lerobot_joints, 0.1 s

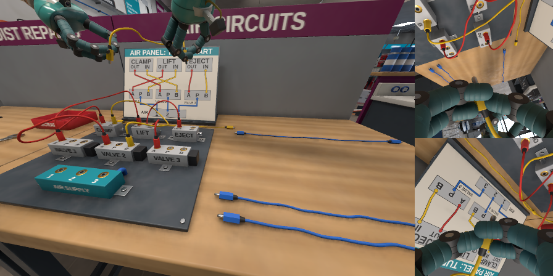R joints 113 38 -84 89 -113 58 130, 615 54 1092, 66 27 -70, -61 74 -28, 0, tips 0 -9 130, 12 0 128, -12 12 131. L joints 89 60 -61 50 -45 90 -13, 589 233 1093, -3 -75 -66, 90 -30 31, 0, tips 0 10 130, 12 0 128, -12 -12 131. Torso joints 473. Base. Head 0 26. Camera 200 0 1056, 90 0 -43, 0 -100 0
{"right_j1.pos": 112.6, "right_j2.pos": 38.4, "right_j3.pos": -84.3, "right_j4.pos": 88.9, "right_j5.pos": -113.3, "right_j6.pos": 58.3, "right_j7.pos": 130.4, "right_grip.pos": 0, "right_thumb_x.pos": 0.0, "right_thumb_y.pos": -9.3, "right_thumb_z.pos": 129.8, "right_index_x.pos": 11.5, "right_index_y.pos": -0.3, "right_index_z.pos": 127.8, "right_middle_x.pos": -11.5, "right_middle_y.pos": 12.4, "right_middle_z.pos": 130.9, "left_j1.pos": 89.3, "left_j2.pos": 60.1, "left_j3.pos": -61.4, "left_j4.pos": 49.8, "left_j5.pos": -44.7, "left_j6.pos": 90.5, "left_j7.pos": -13.4, "left_grip.pos": 0, "left_thumb_x.pos": 0.0, "left_thumb_y.pos": 9.5, "left_thumb_z.pos": 129.7, "left_index_x.pos": 11.5, "left_index_y.pos": -0.2, "left_index_z.pos": 127.6, "left_middle_x.pos": -11.5, "left_middle_y.pos": -12.2, "left_middle_z.pos": 131.2, "t1.pos": 473.2, "forward.pos": 0.0, "left.pos": 0.0, "turn_left.pos": 0.0, "pan.pos": 0.1, "tilt.pos": 25.8}

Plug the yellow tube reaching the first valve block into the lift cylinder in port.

{"right_j1.pos": 112.6, "right_j2.pos": 38.5, "right_j3.pos": -84.3, "right_j4.pos": 89.2, "right_j5.pos": -113.4, "right_j6.pos": 58.3, "right_j7.pos": 130.6, "right_grip.pos": 0, "right_thumb_x.pos": 0.0, "right_thumb_y.pos": -3.3, "right_thumb_z.pos": 125.8, "right_index_x.pos": 11.5, "right_index_y.pos": -1.3, "right_index_z.pos": 126.8, "right_middle_x.pos": -11.5, "right_middle_y.pos": 1.4, "right_middle_z.pos": 123.9, "left_j1.pos": 89.3, "left_j2.pos": 60.3, "left_j3.pos": -61.3, "left_j4.pos": 50.1, "left_j5.pos": -44.7, "left_j6.pos": 90.4, "left_j7.pos": -13.4, "left_grip.pos": 0, "left_thumb_x.pos": 0.0, "left_thumb_y.pos": 3.2, "left_thumb_z.pos": 125.9, "left_index_x.pos": 11.5, "left_index_y.pos": 0.8, "left_index_z.pos": 127.0, "left_middle_x.pos": -11.5, "left_middle_y.pos": -1.6, "left_middle_z.pos": 125.8, "t1.pos": 473.2, "forward.pos": 13.9, "left.pos": -0.2, "turn_left.pos": 5.4, "pan.pos": 0.0, "tilt.pos": 25.8}
